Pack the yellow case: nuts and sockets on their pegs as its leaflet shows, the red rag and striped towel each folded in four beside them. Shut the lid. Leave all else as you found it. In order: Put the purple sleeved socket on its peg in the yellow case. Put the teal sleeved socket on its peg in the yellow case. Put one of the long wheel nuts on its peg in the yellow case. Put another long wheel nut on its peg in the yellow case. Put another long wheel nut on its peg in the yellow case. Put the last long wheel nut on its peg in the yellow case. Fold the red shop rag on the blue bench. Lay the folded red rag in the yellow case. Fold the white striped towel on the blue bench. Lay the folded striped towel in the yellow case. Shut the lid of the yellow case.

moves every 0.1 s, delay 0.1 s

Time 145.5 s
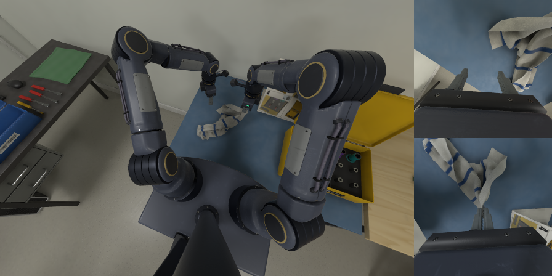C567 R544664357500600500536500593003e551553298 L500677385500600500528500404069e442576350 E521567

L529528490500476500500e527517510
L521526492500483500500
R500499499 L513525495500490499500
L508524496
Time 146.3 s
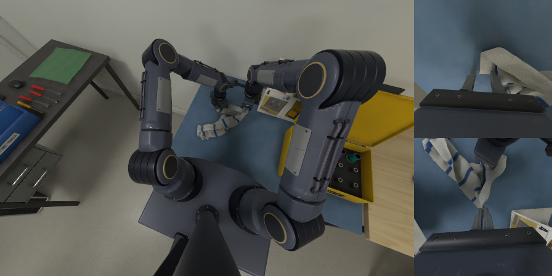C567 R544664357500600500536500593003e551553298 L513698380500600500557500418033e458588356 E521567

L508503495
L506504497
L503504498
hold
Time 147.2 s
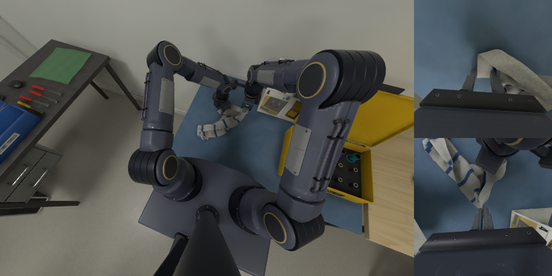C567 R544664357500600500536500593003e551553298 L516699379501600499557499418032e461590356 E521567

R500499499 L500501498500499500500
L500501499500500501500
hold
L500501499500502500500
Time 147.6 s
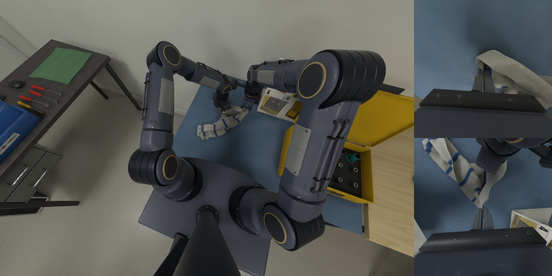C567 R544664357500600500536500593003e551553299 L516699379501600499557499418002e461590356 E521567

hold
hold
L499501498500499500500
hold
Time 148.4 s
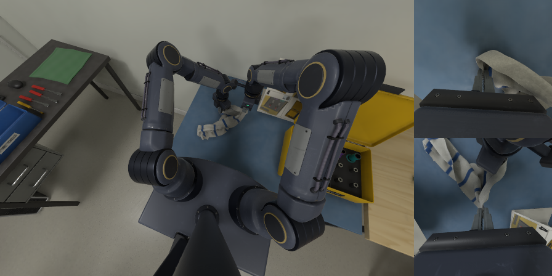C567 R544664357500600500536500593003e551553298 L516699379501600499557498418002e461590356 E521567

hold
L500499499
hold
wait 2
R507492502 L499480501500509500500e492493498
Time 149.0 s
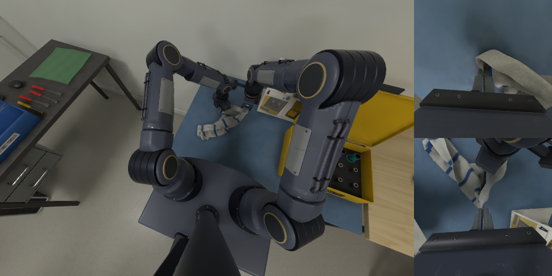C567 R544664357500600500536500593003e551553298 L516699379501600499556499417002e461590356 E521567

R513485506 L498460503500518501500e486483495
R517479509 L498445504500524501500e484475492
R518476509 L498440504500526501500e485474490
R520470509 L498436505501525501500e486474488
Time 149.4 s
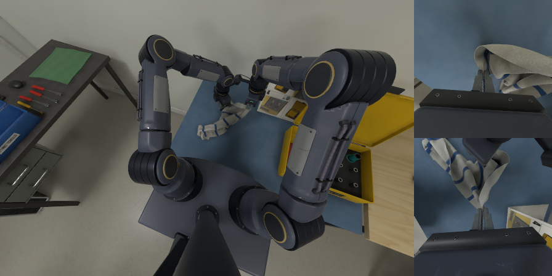C567 R548658360500600500536500593003e554552297 L516685380500600499537499407002e456583354 E521567

R519465507 L499436504500523500500
R517459506 L501435504500519500500
R516455504e504491490 L501436504500515500500
R515453503 L502437504500513500500
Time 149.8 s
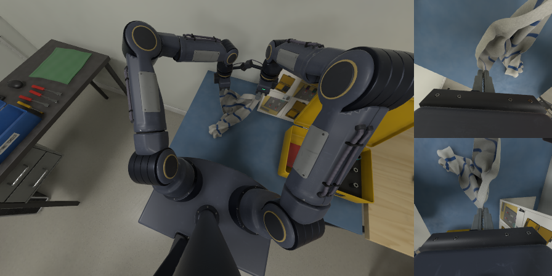C567 R556643363500600500536500593003e558549293 L515657383500600500503500400002e450571348 E521567

R514452503 L501436504500513501500
R514451503 L501435504500513501500e504487491
R515451502 L502435504500513500500
R514453502 L501439504500512500500
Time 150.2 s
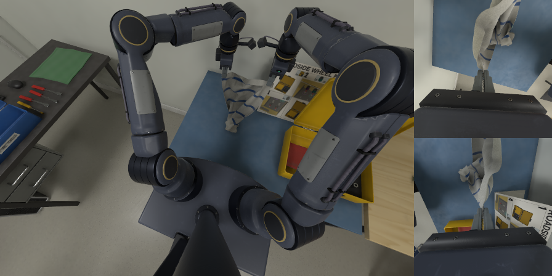C567 R562623365500600500536500593003e560545288 L516630385500600500484500401002e450563343 E521567

R513455502 L502440503500512500500
R511463502 L501451502500510500500
R508473501 L500465502500507501500
R504485500 L500480501500504501500
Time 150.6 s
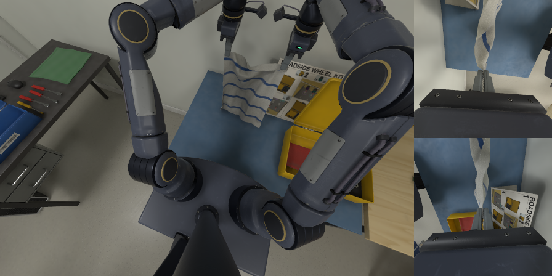C567 R568604367500600500536500593003e562545288 L516605387500600500467500406002e454559340 E521567

hold
hold
R499499499
hold
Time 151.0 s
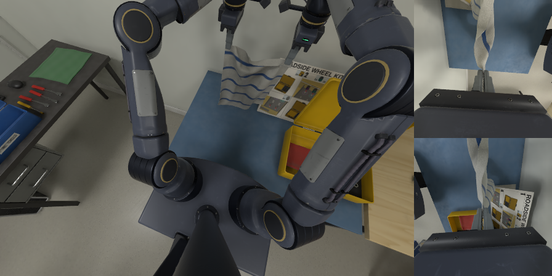C567 R569601367500600500536500593003e562545288 L516600387499600500464499407002e457558339 E521567

hold
hold
hold
R499500498
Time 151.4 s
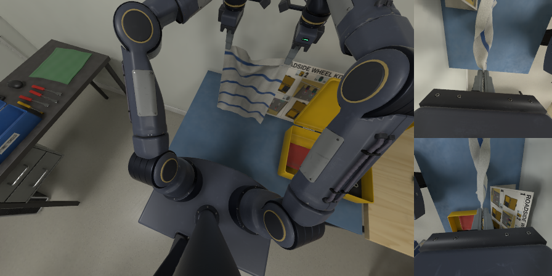C567 R569600367500600500536500593003e562545288 L516600387500600500464499407002e457558339 E521567

R499500499
hold
hold
hold
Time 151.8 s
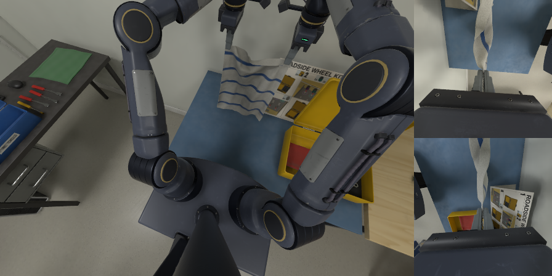C567 R569601367500600500536500593003e562546288 L516600387500600500464499407002e457558339 E521567

hold
hold
hold
hold
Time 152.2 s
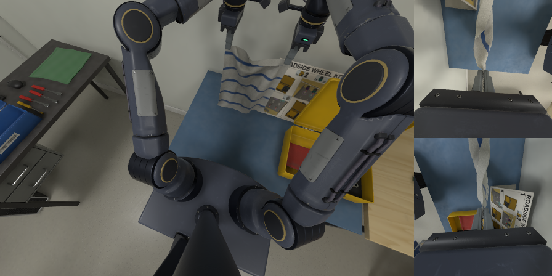C567 R569601367500600500536500593003e562546288 L516600387500600500464499407002e457558339 E521567

hold
hold
R498504479 L491504483
R496510459 L483510465e463487486
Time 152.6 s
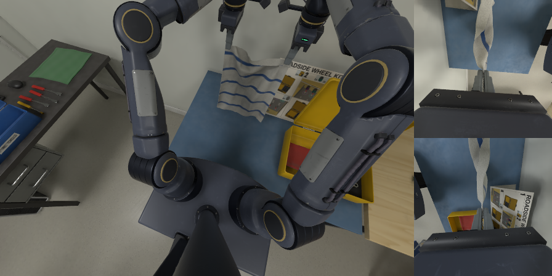C567 R569601367500600500536500593003e562546288 L516600387500600500464499407002e457558339 E521567

R492515446 L477515452501500499500e456483479
R490523443 L475523449
R487532445 L477532449
R485538449 L480538451
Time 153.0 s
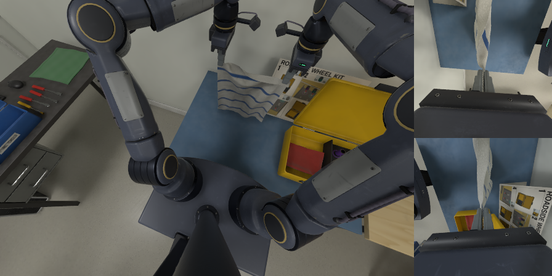C567 R566608347500600501536499593003e564535269 L508608370500600501464501407002e440551331 E521567

R485543454 L482543455
R485547456 L483547457
R484548458e498498489 L484548458
R484548459e495499495 L485548459
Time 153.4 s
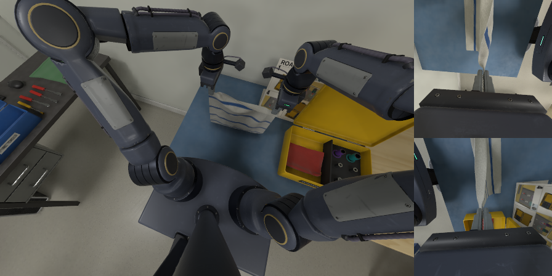C567 R559627327500600500536500593003e567532257 L499627351500600500464500407002e430546320 E521567

R484550458e495499501 L484549458
R485548459 L485547460
R485548459 L485548459e503507513
R486545461 L486545461e507510519
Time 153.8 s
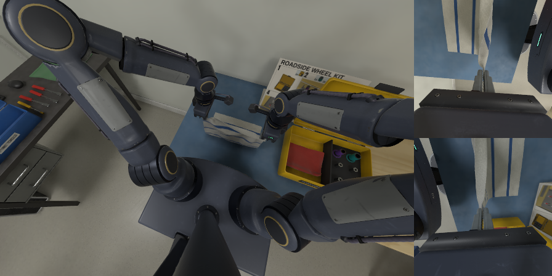C567 R552648310500600500536500593003e564532258 L493648333500600500464500407002e429545319 E521567

R488536468 L488536468
R491526477 L492526476
R496513487 L496514487
R499504495
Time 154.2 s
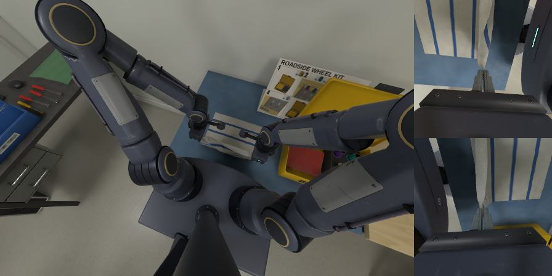C567 R547664297500600500536500593003e558534267 L488664320500600500464500407002e434549326 E521567

hold
hold
hold
hold
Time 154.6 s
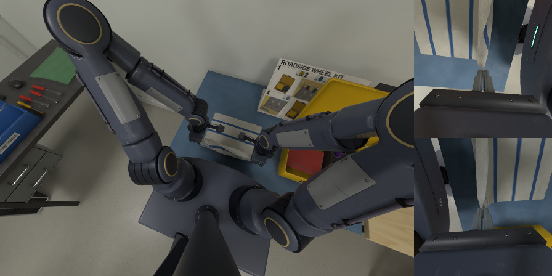C567 R547665296500600500536500593003e557534268 L487665319500600500464500407002e434550327 E521567

L499500500
hold
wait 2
R507500513498501501500 L507499514498500501500
R514500529496501502500 L514499531496501502500
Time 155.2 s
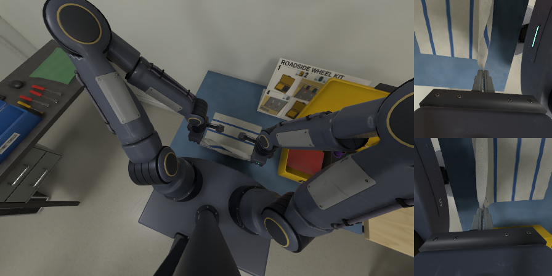C567 R547665296500600500536500593003e559535270 L487665320500600500464500407002e434551329 E521567

R520502541495501502500 L519501543494501502500
R522504545494501502500 L521504548494501503500
R522511545492502503500 L521511548492501503500e512537535
R521519543490502504500 L521519546491502504500e517544537
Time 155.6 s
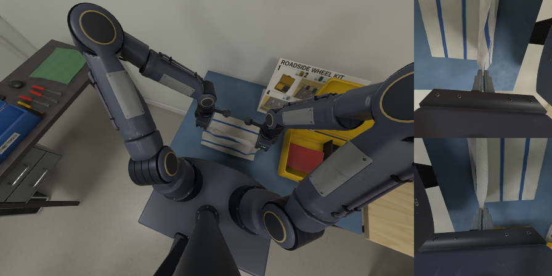C567 R554666312497600493537508592003e565540278 L495666336497600492463491408002e436558337 E521567

R519526539489501505500 L519527542490502504500
R516529534490501504500 L517530536490501504500
R513528527492501503500 L515528529492500504500
R510524521494500503500e505534528 L511524523494500503500
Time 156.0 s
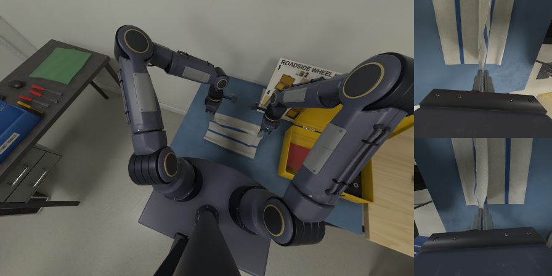C567 R563678330490596475538527588003e573560300 L504678356489596474462472412002e447582353 E521567

R509522518495500503500 L509522518496501502500
R508522517496500502500 L507522517496500502500
R507523516496500502500 L507522516496500502500
R506522515496500502500 L507522515496500502500
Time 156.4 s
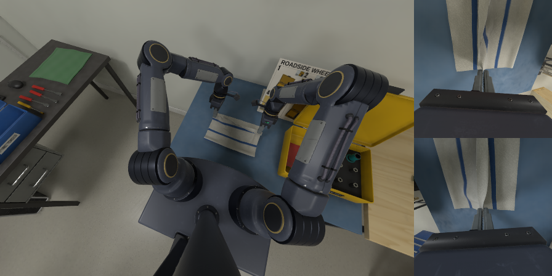C567 R567689338486593467537536586003e575574309 L508689365486593467463464414002e455594357 E521567

R506521514496500501500 L506521514496500502500
R505519512496500501500 L506519513496500502500
R503511507 L503511507
hold
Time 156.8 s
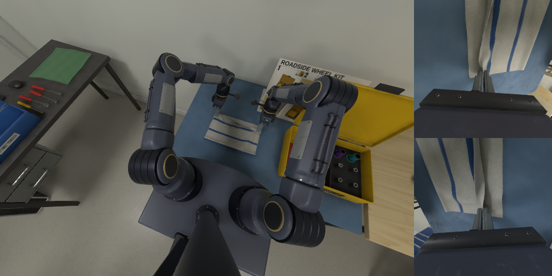C567 R570697344484591462536542583003e576585314 L510697370483591461464458417002e461603359 E521567

R500499499
L500499499
hold
hold
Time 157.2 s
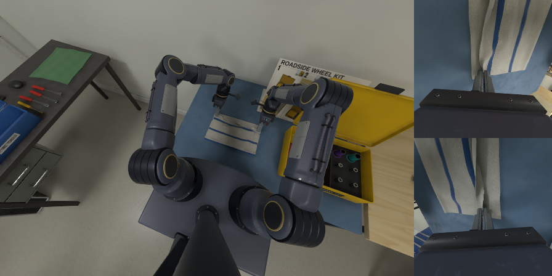C567 R570698345484591462536542583003e576586314 L510698371483591462464458417002e462604359 E521567

R500499500
hold
R500499500
hold
hold
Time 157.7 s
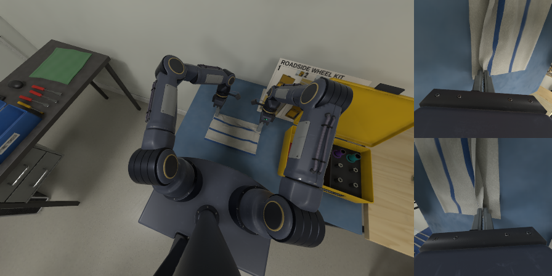C567 R570698345484591462536542583003e576586314 L510698371483591461464458417002e462604359 E521567

hold
R500498499501500500519 L500497500501500499520
R500497500503500499500 L500496501504500498500
R501497502507500497500 L500498503507500497500e491495500
R502499504511500496500 L501500505510500496500
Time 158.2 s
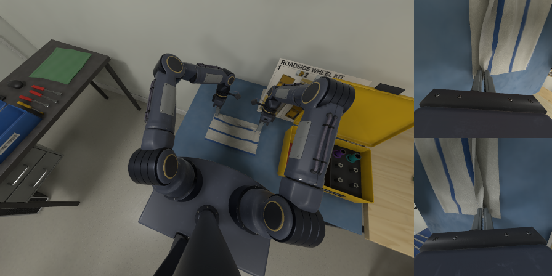C567 R570697345485592465537539585003e576585314 L510697371485592465463462415012e461603359 E521567

R504500509516500494500 L503501510515500494500
R505500513519500492500 L505499514520500492500
R506494517520500491500 L506493516520500491500
R506484516517500493500 L506484515516500492500
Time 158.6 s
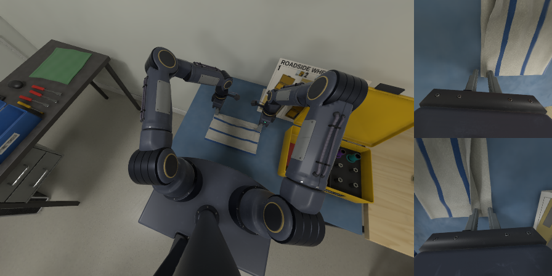C567 R572697350494599488539514591022e574577311 L512697376494599488461487409022e456596358 E521567

R504464508510500496500 L504465507510500496500
R500447499503499498500 L500448495504499499500
R494449495501493500500 L498449482501493500500e487465486
R490465496500486500500 L496464472500485500500
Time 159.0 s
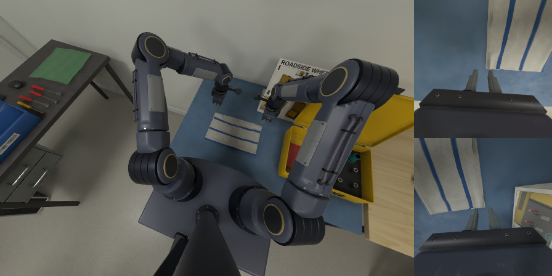C567 R572678353500600501536499593022e571560301 L513679376500600501464501407022e450579352 E521567

R490481499499478500500 L496480465499478500500
R490491500499472500500e501498497 L497490460499472500500
R489496500500469500500 L497496456499469500500
R488497500500469500500 L497497455500470500500
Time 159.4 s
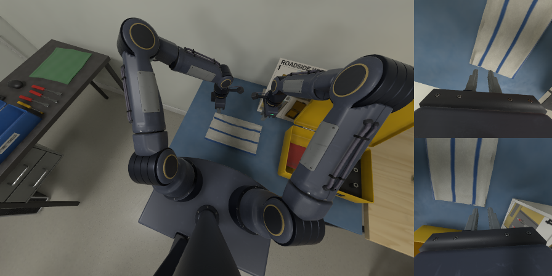C567 R569673353500600500504500600022e571557299 L512673362500600500496500400022e449570348 E521567

R488498501500470500500 L500498456500469500500
R487499502500470500500 L504499459499469500500
R481500503500470500500 L509501465499470500500
R474502505501470500500 L514502470499470500500e523494496
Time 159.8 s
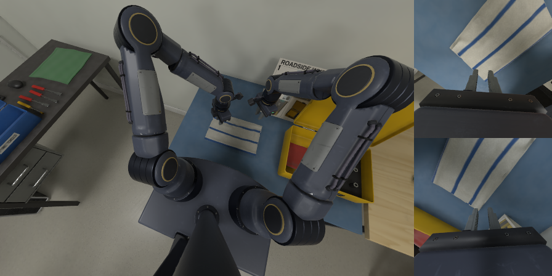C567 R563672354500600500459500591022e573558299 L512672345500600500541500409022e454560342 E521567

R469503507501469500500 L519503473499469500500e527497497
R469504508500469500500 L522503475500469500500e530498495
R470504507500470500500 L524504476500469500500
R473503506500473501500 L522503478500471500500
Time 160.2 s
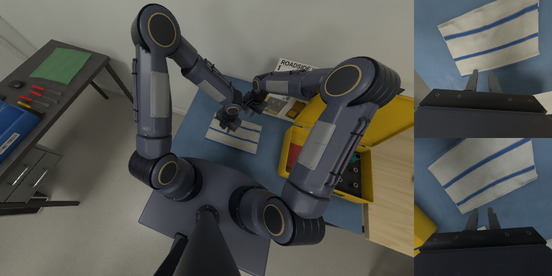C567 R550674357500600500423500563022e570562303 L521674333500600500577500436022e466558339 E521567

R477502505500477501500 L518502482500476500500
R483502504500483500500 L514502487500483500500
R490501502501491500500 L507501493500491500500
R496500500
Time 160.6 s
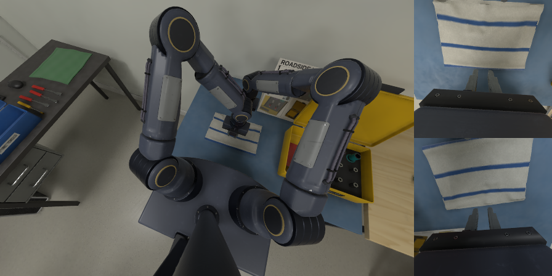C567 R541675360500600500407500537022e568565306 L528675327500600500593500463022e477557335 E521567

R499499499500500500500 L500500498500499499500
hold
hold
hold
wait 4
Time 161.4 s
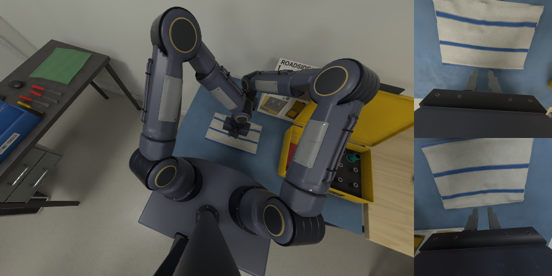C567 R541675360500600500407500536022e568566306 L528676327500600500594500465022e478557335 E521567

R500518498500500500534 L501518498500500500534
R501536497 L501535498
R501540498 L501539498500501501500
R501533499501499500500 L501533498e521522508
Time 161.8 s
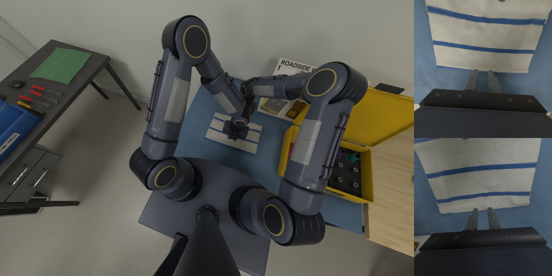C567 R541685359500600499407500536022e567570309 L528685326500600500593500464022e483561336 E521567

R500529498 L500529498
R500525498 L499525499
R500518499 L500518499
R500511500 L500511499
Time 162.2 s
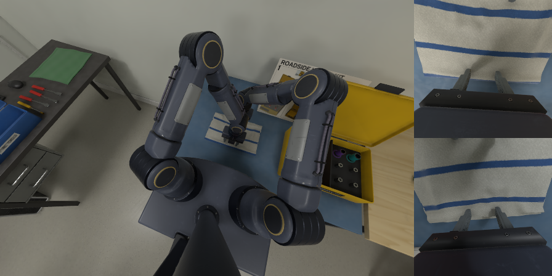C567 R541698359500600500406500535056e566578314 L528697326499600500593501464056e491570338 E521567

R499505499 L500505499
R499502499
L499501499
hold
R499502499500500500490 L499501499500500500490
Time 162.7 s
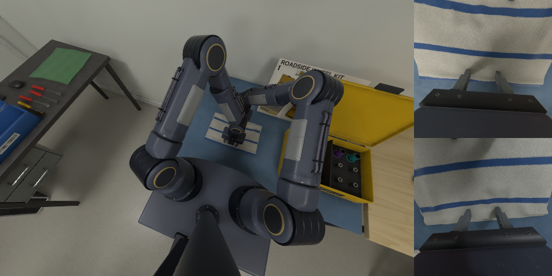C567 R541699360500600500406500535056e565580315 L528699326500600500593500464056e494572339 E521567

R499502499500501500490 L499501499500500500490
R499502498500501500490 L499501499500501500490
R500502498500500500490 L500501499500500500500
R500502498499499500490
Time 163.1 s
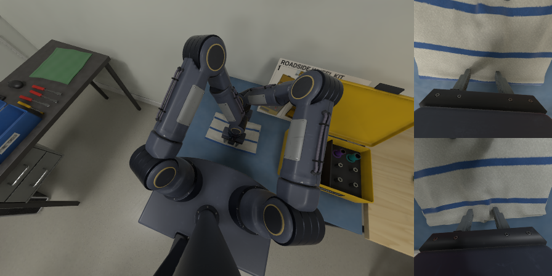C567 R541699360500600501407500536046e565580315 L528699326500600500593500463053e494572338 E521567

R500502498499500500490 L499501499500500500490
R500502498500501500490 L499501499500501500490
R500502498500502500490 L499501499500501500490
R500502498499502500490 L499501499500501500500
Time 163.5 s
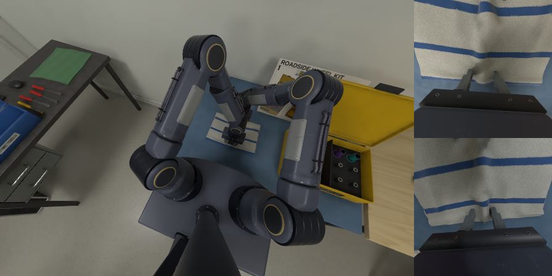C567 R541699360500600501407500537027e565580315 L529699326500600500593500463046e494572338 E521567

R500502498499500500490
R500502498500499500490 L499501499499499500490
R500502498500498500491 L499501499499499500490
R500501498499499500491 L500500499500499500490
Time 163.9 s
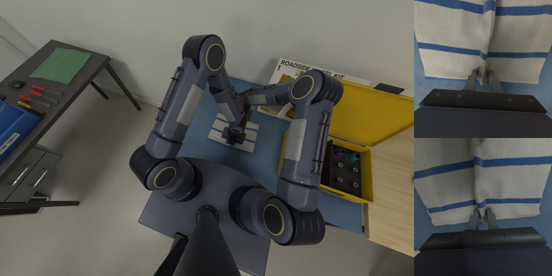C567 R541699360500600501407500537011e565580315 L528699326500600500593500463027e493572339 E521567

R500500498 L500499499500500500490
R500499498500501500495 L500498499500501500490
hold
L499499499500500500492
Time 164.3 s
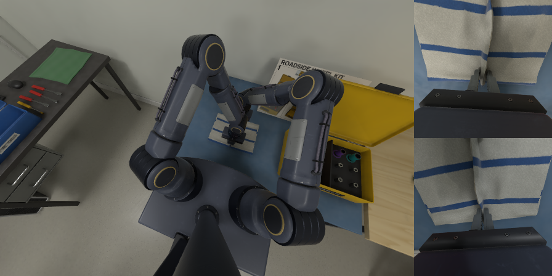C567 R541699359500600501407500537004e565580315 L528699326500600500593500463017e493572339 E521567

L499499499500500500492
L499499499500500500492
L500500499
L500500499500500500495
hold
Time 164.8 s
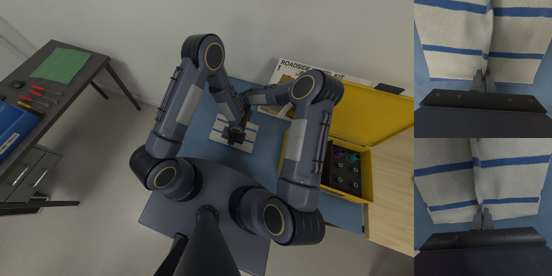C567 R541699359500600500407500537004e565580315 L528699326500600499593500463008e493571339 E521567

hold
hold
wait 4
L499500498
hold
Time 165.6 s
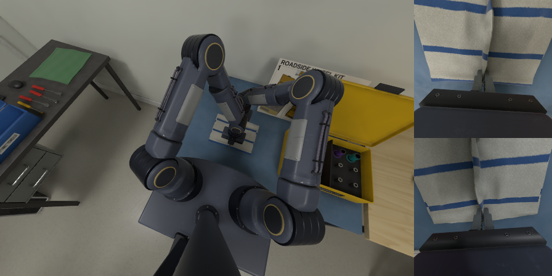C567 R541699359500600500407500537004e565580315 L528699326500600499593500463004e493571339 E521567

hold
hold
R501481498e501487494 L501481499
R501460498e504474486 L502460499501499500500
R501444498500499500500e508466480 L502445499
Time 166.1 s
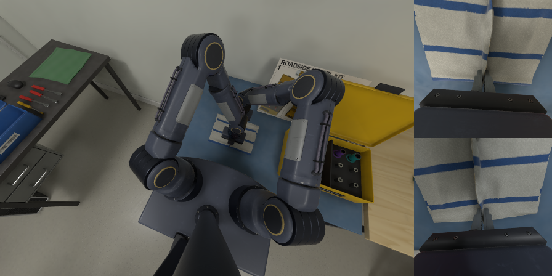C567 R541696359500600500407500537004e565578314 L528696325500600499593500463004e491569338 E521567

R502439497499500500500e509466477 L502440499500500501500
R507438497499505500500e509466474 L501439502499505501500
R512440495499511500500e509468472 L499439504499511500500
R520444492500519500500e509470470 L498442506500520500500
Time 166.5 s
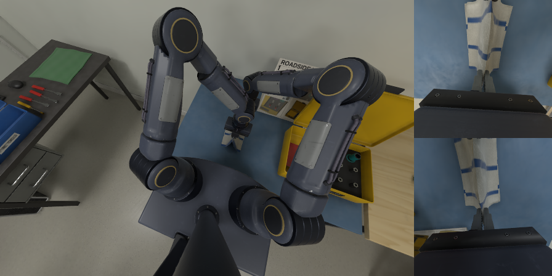C567 R544668358500600500409500541004e569558300 L529668326500600500591500459004e472553333 E521567

R526449490500527500500 L498447508500527500500
R530457488499531500500 L502457510500531501500
R530468486499531500500 L506469512500531501500
R532478484500530500500 L510479513500531500500
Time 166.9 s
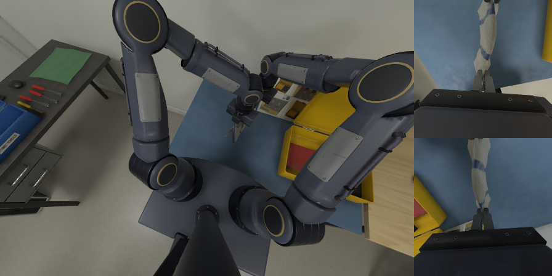C567 R553649355500600500428500569004e572550290 L529649330500600500572500431004e463549331 E521567

R533483482500530500500 L513484513500531500500
R531488481500531500500 L516489514500531500500e506514515
R530493481499531500500 L518493515500531500500e510517516
R529498480499531500500 L521497515500531500500e514518516
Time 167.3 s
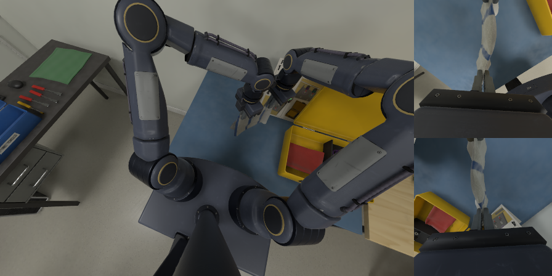C567 R568641347500600501471499596004e576543278 L535642337500600499529500404004e464555336 E521567

R529500479500530500500 L523499515501530500500e517519514
R527499480500529499500 L526500515501530499500
R524499481500528499500 L527501514500529499500
R518500484500524500500 L523500512500524500500
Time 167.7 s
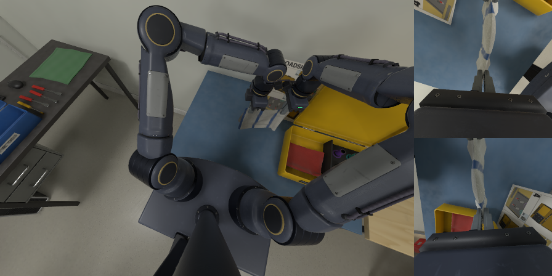C567 R579641339500600500510500599004e577540272 L544641342500600500490500401004e469561340 E521567

R513501488500517500500 L517500509501517500500
R507500494499509500500 L509500504501509499500
R502499497
hold
